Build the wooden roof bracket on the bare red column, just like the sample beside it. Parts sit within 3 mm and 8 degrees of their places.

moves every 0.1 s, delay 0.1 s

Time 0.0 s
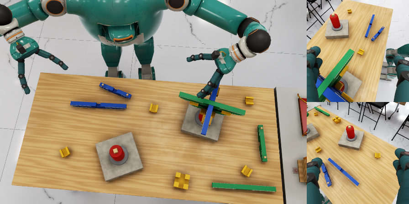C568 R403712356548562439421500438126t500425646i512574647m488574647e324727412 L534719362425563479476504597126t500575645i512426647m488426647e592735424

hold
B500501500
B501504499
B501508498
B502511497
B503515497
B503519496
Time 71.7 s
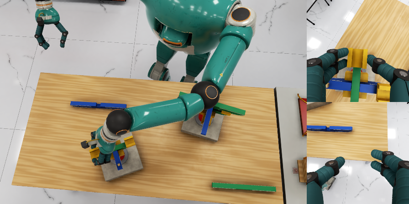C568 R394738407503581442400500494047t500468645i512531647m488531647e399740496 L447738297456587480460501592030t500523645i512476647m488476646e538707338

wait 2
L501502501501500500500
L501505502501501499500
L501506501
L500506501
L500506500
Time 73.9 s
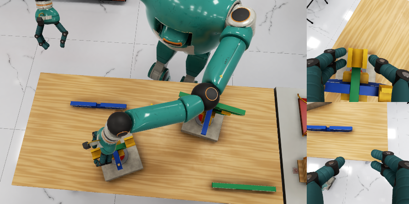C568 R394738407503581442400500494047t500468645i512531647m488531647e399740496 L447742297456588481461500592041t500529645i512471647m488471647e539709338

hold
hold
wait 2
R511502492t500497500i500503500m500503500 L501487500
R523505483 L505474499
R533506475t500498500i500502500m500502500 L519470496500497501500
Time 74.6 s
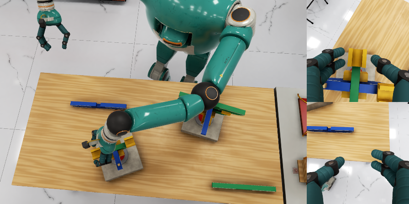C568 R398739404503581442400500494049t500466645i512533647m488533647e399740496 L447738298456588481461500592046t500532645i512469647m488469647e539708338

R539508470500501500500 L533475494500495501500
R543508469 L544486492500494502500
R544509469501501500500e487482472 L550496492500493502500
R544510470e488482464 L552501492500493501500
R543509470500501500500e490487457 L551501492499493501500
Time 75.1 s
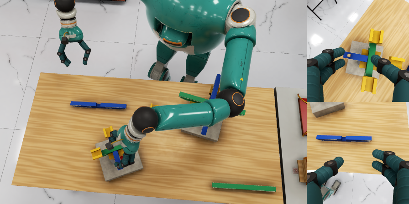C568 R420744388502582443400500496051t500465645i512534647m488534647e393732484 L469730294456586476451500587046t500532645i512469647m488469647e557706332

R544510471501501500500e494498446 L551502492499493502500
R545511472501502499500 L551501491500493502500
R546512472501502499500 L552501491500493501500
R546513473502502500500 L552502492500493501500
R547513475502502500500 L551501492499493501500
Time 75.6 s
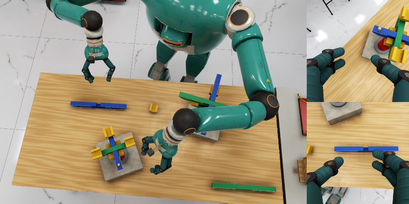C568 R444750373500583444400500499051t500465645i512534647m488534647e392732454 L497730289457585468440500580046t500532645i512469647m488469647e585709330

R547513476502502500500 L551500491499493501500
R547514478502503500500e526503443 L551501492499493501500
R547515480502504500500e526492447 L551501492499493501500
R548516482503505500500e528484450 L552501491499493501500
R548516485503505500500e530478453 L552500491499493502500
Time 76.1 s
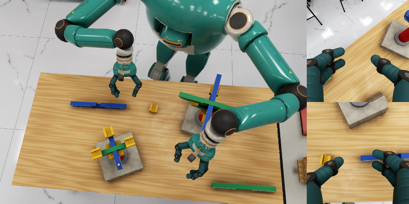C568 R470758361497585448400500506051t500465645i512534647m488534647e406735421 L526731285460583460430500571046t500532645i512469647m488469647e610707338

R549518489503506500500e534476456 L552501492499493501500
R547521494504507499500e538486461 L550502492499493501500
R538521498504506499500e533496472 L542499493499494501500
R527523501503504499500e524498482 L532501495500496500500
R515519501502503499500e514499491 L517499497499497500500
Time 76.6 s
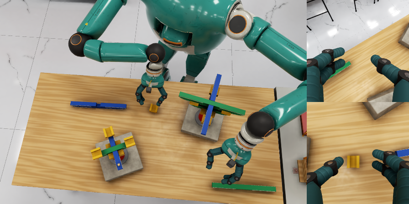C568 R494768357491589455401499517051t500465645i512534647m488534647e425727399 L552731281464581454421500562046t500532645i512469647m488469646e630700351

R506514501 L505500499500499500500
R502507501
R500502501500500500500
hold
R500500500
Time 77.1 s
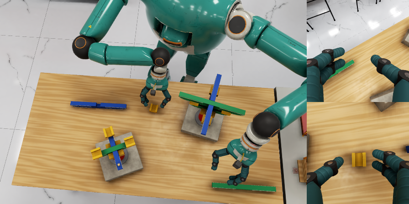C568 R497773358491589456402499519051t500465645i512534647m488534647e429727396 L554731280464581454421500561046t500532645i512468647m488469647e632697354

R499502500
R498511500500501499500
R498520501t500503500i500497500m500497500
R498523501500501500500
R499520500t500503500i500497500m500497500
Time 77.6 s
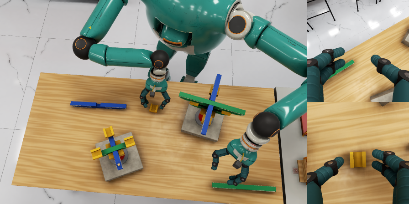C568 R496779358491589456402500520049t500466645i512533647m488533647e428730397 L554731280464581454421500561046t500532645i512468647m488469647e632697354

R500516500t500502500
R500512500t500506499i500495499m500495499
R500507500t500502500i500498500m500498500
Rt500506499i500495499m500495499
Rt500506499i500495499m500494499
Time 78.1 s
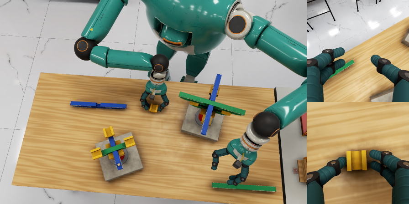C568 R496785358490589456402500521041t500471645i512528646m488530646e428734399 L554731280464581454421500561046t500532645i512468647m488469646e632697354

Rt500509498i500493499m500491499
Rt500508498i500493499m500490499
Rt500508498i500493499m500491499
Ri500493499
Rt500508498i500493499
Ri500492498m500492499
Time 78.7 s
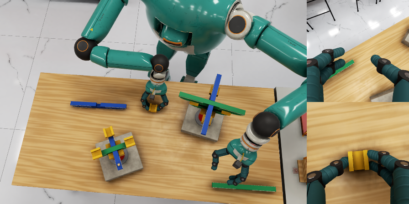C568 R496785358490589456402500521030t500477644i512524646m488525646e429734399 L554731280464581454421500561046t500532645i512468647m488469647e632697354

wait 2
R501494499
R500485498
R497472494500499499500t500507499i500494499m500494499
R495464489500497499500t500505499i500495499m500495499
R491460480500496500500
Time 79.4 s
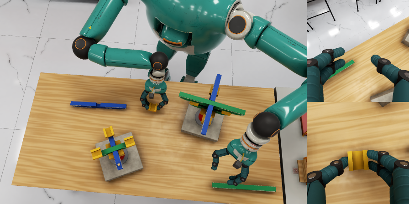C568 R495777356492589456402500519030t500477645i512523646m488524646e428731398 L554731280464581454421500561046t500532645i512468647m488469647e632697354

R488460474500495500500t500506498
R487460471500494500500
R486460470500493500500
R486461469500493500500
R486461469500493500500
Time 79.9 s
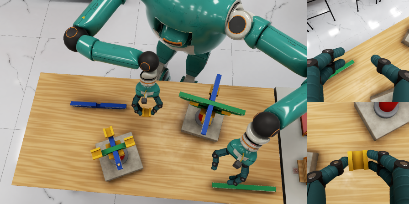C568 R489755341497590456400500508030t500476645i512523646m488524646e424716397 L554731280464581454421500561046t500532645i512468647m488469647e632697354

R486461470499494501500
R485461469499494501500
R485463468499493500500
R484467465500492500500
R481478460500491501500
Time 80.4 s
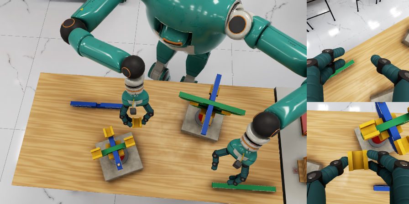C568 R481734324502589455400500495030t500476645i512523646m488524646e425704397 L554731280464581454421500561046t500532645i512468647m488469647e632697354

R479489456499490501500
R478497455499490501500t500507498m500494499
R478501455499490501500t500508497i500494498m500493498
R480506458499491501500t500510497i500493498
R482511462499492501500
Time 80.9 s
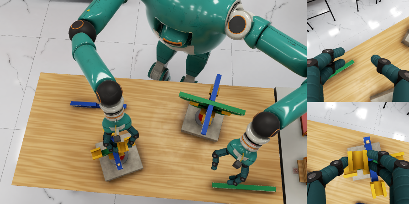C568 R471730300510590457403499476030t500477645i512523646m488524646e434699391 L554731280464581454421500561046t500532645i512468647m488469647e632697354

R487515473499495501500i500492498m500492498
R493518485499497501500
R497514493t500508498i500493499m500493499
R499508498t500506499i500495499m500495499
R500504500
